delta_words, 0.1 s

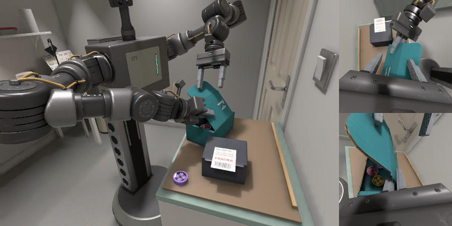R 118 302 563, 77 43 47, 63 -62 -47, 8. L 128 213 614, -20 81 -55, -79 20 58, 70. Base. Camera 431, -3 45 89, 100 8 0

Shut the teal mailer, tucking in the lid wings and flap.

R right 1 down 1 near 1 close 2 L left 8 down 33 away 6 tipaway 0 open 1 B500500500
